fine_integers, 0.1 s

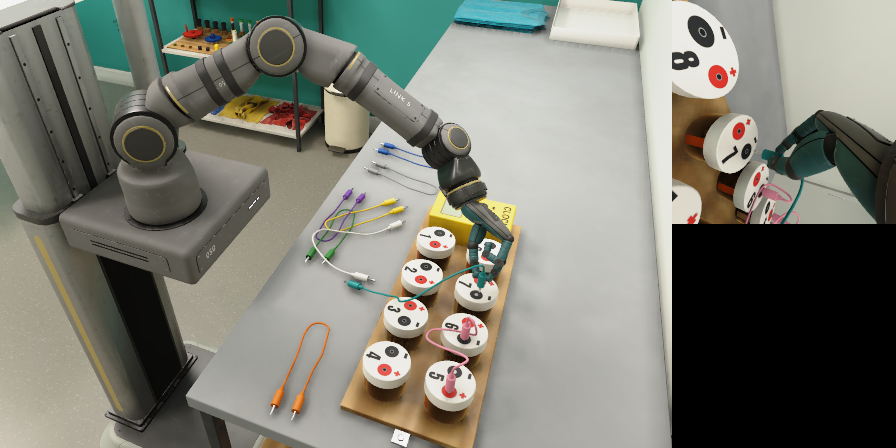R 634 60 122, 0 -63 -77, 100 0 -1, 1, tips 14 31 104, 13 51 106, 6 38 53. Base. Camera 653 -598 730, -30 71 -63, 92 38 -1
63379,6026,12221,18268,18282,-6561,88,1434,3087,10441,1296,5096,10556,577,3773,5338,0,0,0

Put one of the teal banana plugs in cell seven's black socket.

63106,6190,11805,18051,18162,-6964,0,1424,3742,10228,1404,4441,10326,575,3776,5357,-1,3,0
